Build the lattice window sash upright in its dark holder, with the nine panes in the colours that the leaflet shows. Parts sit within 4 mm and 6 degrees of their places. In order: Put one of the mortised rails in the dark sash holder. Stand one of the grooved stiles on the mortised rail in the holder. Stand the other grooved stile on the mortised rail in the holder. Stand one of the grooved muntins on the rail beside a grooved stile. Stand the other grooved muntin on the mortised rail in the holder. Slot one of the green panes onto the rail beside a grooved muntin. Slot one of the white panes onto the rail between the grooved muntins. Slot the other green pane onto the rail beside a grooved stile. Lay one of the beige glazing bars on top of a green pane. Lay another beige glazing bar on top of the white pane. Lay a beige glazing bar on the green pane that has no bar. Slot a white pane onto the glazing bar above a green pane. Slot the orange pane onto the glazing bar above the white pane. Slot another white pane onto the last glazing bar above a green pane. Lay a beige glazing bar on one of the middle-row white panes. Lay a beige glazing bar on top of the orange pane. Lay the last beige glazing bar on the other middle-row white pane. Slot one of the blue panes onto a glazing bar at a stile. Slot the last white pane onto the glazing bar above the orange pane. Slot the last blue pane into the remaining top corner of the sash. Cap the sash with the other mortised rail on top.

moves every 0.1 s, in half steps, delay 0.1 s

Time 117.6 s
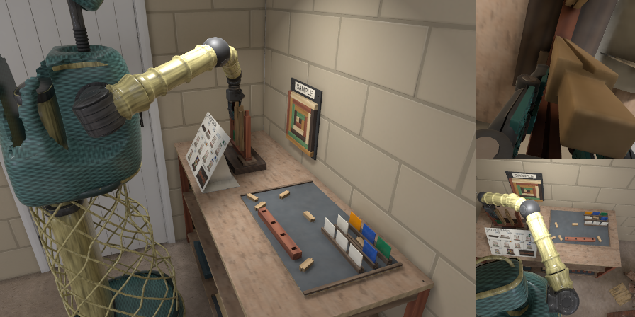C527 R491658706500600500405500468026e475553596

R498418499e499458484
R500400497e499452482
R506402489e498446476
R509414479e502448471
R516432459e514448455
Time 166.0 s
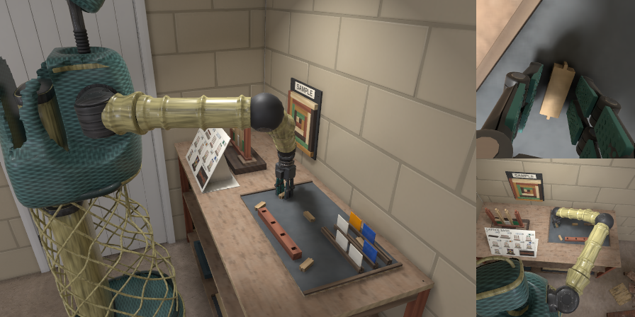C527 R548710582500600500568500427040e517582490

R499500502
hold
hold
hold
hold
R500482500
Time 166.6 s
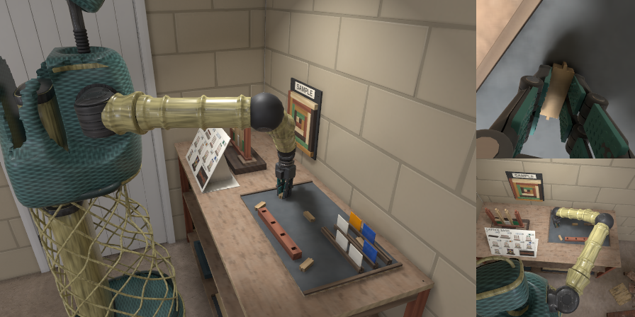C527 R548711582500600500568500427021e517582490

R499460502
R495436506500498500500e497466490
R492422517500496500500e496460492
R485418532500490500500e496456505
R477420546499486502500e497456518
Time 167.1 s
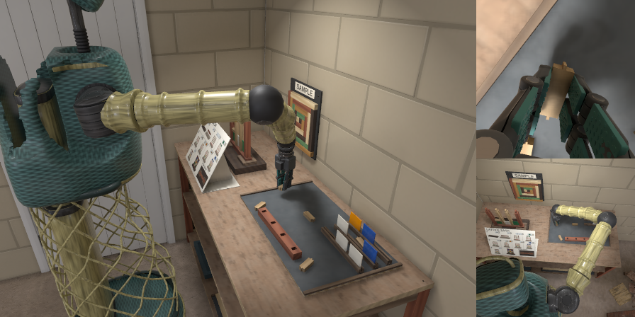C527 R547696584500600501570500429021e516572488

R473420558499482502500e498458529
R470420565500480500500e499464534
R468422567498480499500e497464536
R467424565500480500500
R467424568500478500500
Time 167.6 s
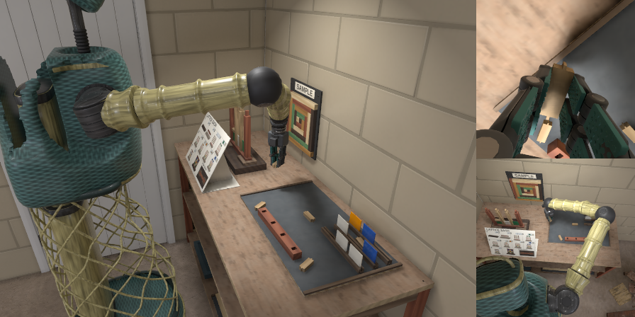C527 R539674601501600500582500442021e515560497

R467424568499478502500e494466544
R466424570499478502500e494470544
R466426570500478500500e493470545
R468426571500478500500e490470548
R468426571500478500500e489472550
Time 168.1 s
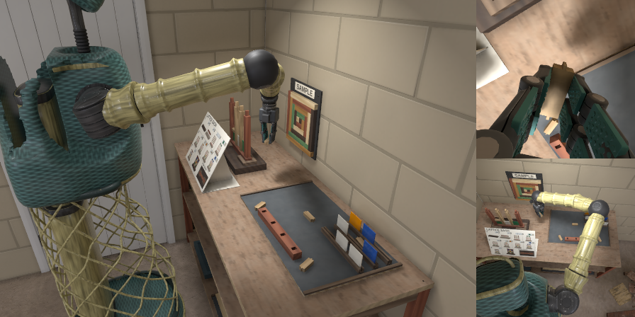C527 R530653620500600500592500461021e513551510

R465428571502478501500e488472551
R465428571500478500500e487472553
R468430571500478500500e486474557
R466432573500478500500e484476556
R465438574500478500500e483482561
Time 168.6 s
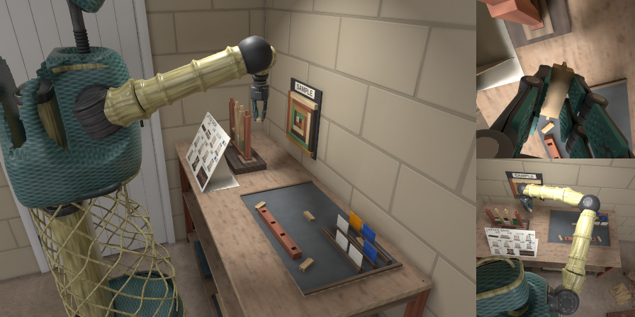C527 R521632640500600500598500481021e509544526

R463446577500476500500e481486567
R461458579500476500500e480492568
R460470581501474498500e480500571
R459482585503474500500e480506575
R458490587500474500500e476510580
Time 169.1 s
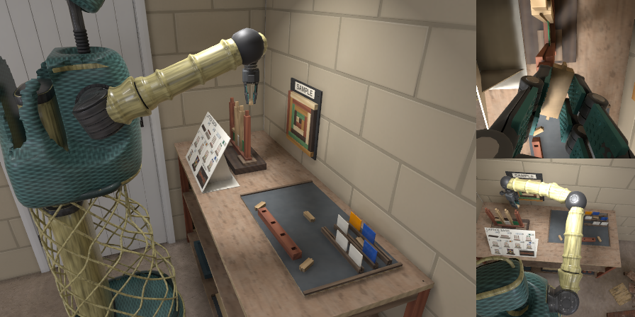C527 R510620662500600500600500505021e503542546

R459502589500472500500e473518583
R459514589501472498500e472524582
R464526573501476498500e476528570
R473532555501482498500e482528552
R484530533503490500500
